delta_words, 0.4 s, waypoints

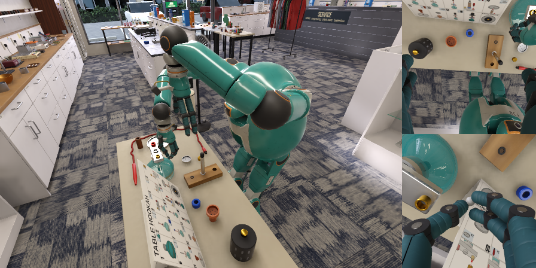R -179 609 694, -1 100 -1, 90 0 -44, 2, tips 0 -10 146, 12 11 148, -12 7 146. L -73 324 544, 0 100 0, -40 0 92, 126, tips 0 75 145, 12 -74 147, -12 -74 147. Base. Camera 818, -2 58 81, 100 4 0

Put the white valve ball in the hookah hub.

R left 62 up 24 away 19 cw 9 close 2t500502499i500497499m500500500 L down 1 tipaway 0 B500500500
